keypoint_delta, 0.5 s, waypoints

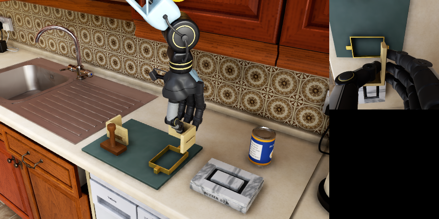R 52 470 784, 6 99 9, 59 -11 80, 4, tips 0 -17 175, 30 11 178, 0 11 178, -30 11 178. Camera 1428, 0 48 88, 100 0 0

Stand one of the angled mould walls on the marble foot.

R595515425502500504497501497t500517493i500492497m500491497r500492497
